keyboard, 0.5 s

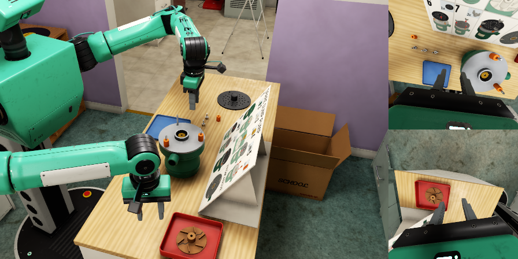R -108 694 517, 1 100 0, -100 1 -7, 42. L 3 658 969, 0 100 0, -26 0 -97, 36. Base. Camera 873, 0 63 78, 100 -1 0

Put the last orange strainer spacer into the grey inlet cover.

L> d59 f66 w99 e8
